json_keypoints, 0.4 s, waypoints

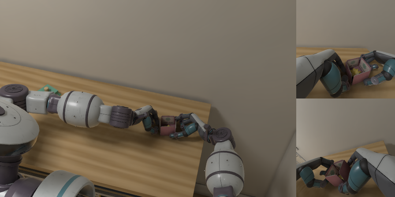R 780 -330 842, -20 86 -47, 97 23 1, 43, tips 21 15 154, 21 103 155, 9 54 86. L 761 -257 837, 12 -57 -81, -98 -22 0, 3, tips 24 -41 133, 27 -75 135, 8 -54 93. Base. Camera -297 -539 2055, 69 22 -69, 33 -95 3
{"right": {"points": [803.6, -433.2, 898.2, 749.6, -336.8, 841.9, 810.8, -322.5, 842.7], "thumb": [21.3, 15.3, 153.5], "index": [21.3, 103.0, 154.8], "middle": [8.8, 54.2, 85.7]}, "left": {"points": [746.3, -189.3, 934.7, 750.1, -259.9, 837.0, 772.5, -254.9, 836.9], "thumb": [23.9, -41.3, 133.2], "index": [26.6, -74.9, 135.1], "middle": [8.5, -54.5, 92.9]}, "base": [0.0, 0.0, 0.000]}

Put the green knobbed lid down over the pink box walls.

{"right": {"points": [803.5, -432.8, 898.7, 752.0, -335.7, 842.4, 808.1, -322.7, 843.1], "thumb": [21.3, 18.3, 153.5], "index": [21.3, 98.9, 154.8], "middle": [8.4, 54.0, 85.8]}, "left": {"points": [739.5, -155.9, 982.5, 743.6, -226.8, 885.2, 765.6, -221.9, 885.1], "thumb": [23.9, -41.3, 133.1], "index": [26.9, -75.1, 135.9], "middle": [8.4, -54.7, 93.1]}}
